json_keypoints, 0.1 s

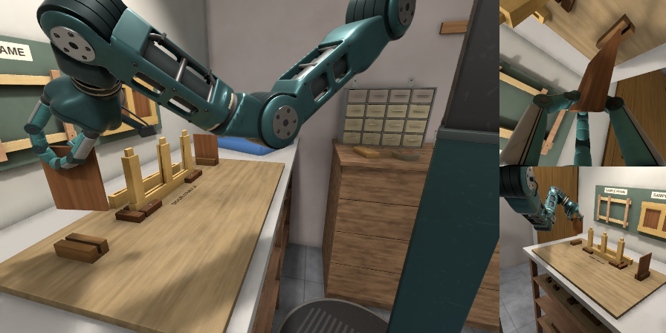R 401 528 1014, 55 39 -74, -58 81 -1, 0, tips 0 -12 151, 5 3 151, -5 3 151. Base. Camera -72 597 1118, 61 -72 -32, -76 -65 -1
{"arm": {"points": [334.8, 481.2, 1102.7, 406.6, 519.4, 1013.9, 394.9, 535.7, 1013.8], "thumb": [0.0, -12.3, 150.8], "index": [5.3, 3.0, 151.4], "middle": [-5.1, 2.9, 151.3]}, "base": [0.0, 0.0, 0.000]}

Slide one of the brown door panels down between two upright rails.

{"arm": {"points": [350.9, 453.4, 1125.5, 424.1, 492.6, 1035.5, 389.5, 527.1, 1035.7], "thumb": [0.0, 11.2, 135.5], "index": [-24.7, -13.9, 124.4], "middle": [24.5, -13.8, 123.4]}}
